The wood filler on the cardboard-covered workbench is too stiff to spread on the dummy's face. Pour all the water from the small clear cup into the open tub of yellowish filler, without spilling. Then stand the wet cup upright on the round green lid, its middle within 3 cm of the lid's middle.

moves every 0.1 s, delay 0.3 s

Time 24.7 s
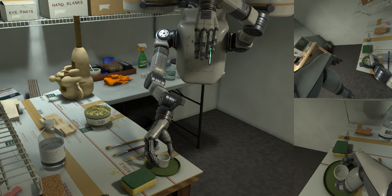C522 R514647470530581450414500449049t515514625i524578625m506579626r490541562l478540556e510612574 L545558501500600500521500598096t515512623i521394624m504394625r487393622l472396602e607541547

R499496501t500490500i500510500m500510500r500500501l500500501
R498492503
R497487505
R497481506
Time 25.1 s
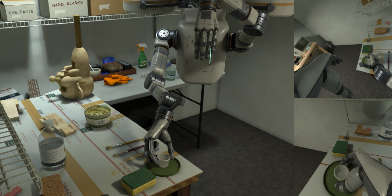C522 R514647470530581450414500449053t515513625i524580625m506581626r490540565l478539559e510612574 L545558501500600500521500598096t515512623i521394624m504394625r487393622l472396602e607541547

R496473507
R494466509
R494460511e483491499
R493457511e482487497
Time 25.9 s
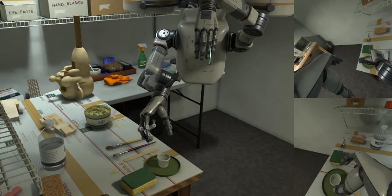C522 R510626476530581450414500449071t515504625i524589625m506590626r490540566l478539559e501610575 L545558501500600500521500598096t515512623i521394624m504394625r487393622l472396602e607541547

R499492502
hold
hold
hold
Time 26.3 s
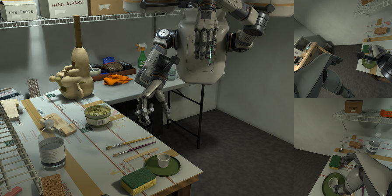C522 R508612479530581450414500449071t515504625i524589625m506590626r490540566l478539559e499606573 L545558501500600500521500598096t515512623i521394624m504394625r487393622l472396602e607541547

hold
hold
hold
hold
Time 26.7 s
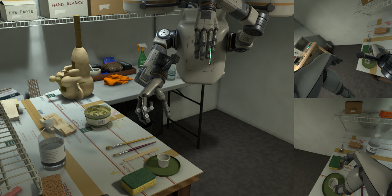C522 R508611479530581450414500448071t515504625i524589625m506590626r490540566l478539559e499605573 L545558501500600500521500598096t515512623i521394624m504394625r487393622l472396602e607541547

hold
hold
hold
hold
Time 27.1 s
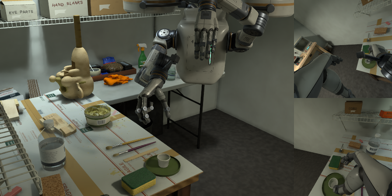C522 R508611479530581450414500448071t515504625i524589625m506590626r490540566l478539559e499606573 L545558501500600500521500598096t515512623i521394624m504394625r487393622l472396602e607541547

hold
hold
hold
hold
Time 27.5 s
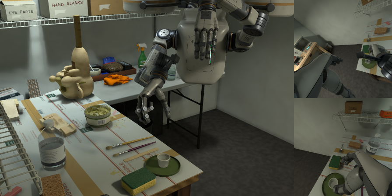C522 R508611479530581450414500448071t515504625i524589625m506590626r490540566l478539559e499606573 L545558501500600500521500598096t515512623i521394624m504394625r487393622l472396602e607541547

hold
hold
hold
hold
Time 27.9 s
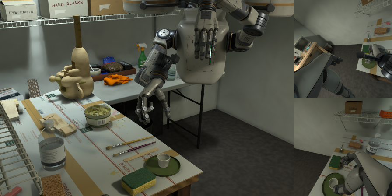C522 R508611479530581450414500448071t515504625i524589625m506590626r490540566l478539559e499606573 L545558501500600500521500598096t515512623i521394624m504394625r487393622l472396602e607541547

done
